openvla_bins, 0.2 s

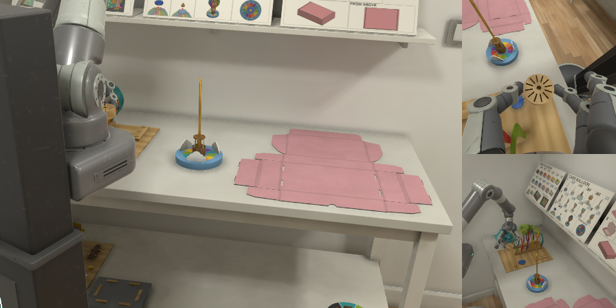R -373 -137 1438, 57 82 3, -46 35 -82, 55, tips 0 -41 176, 30 95 176, 0 37 178, -30 98 175. Base. Camera 666, 5 -91 -41

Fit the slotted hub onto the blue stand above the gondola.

149 116 127 127 177 150 65 128 128 128 128 128 128 128 128 128 128 128 128 128 128 128
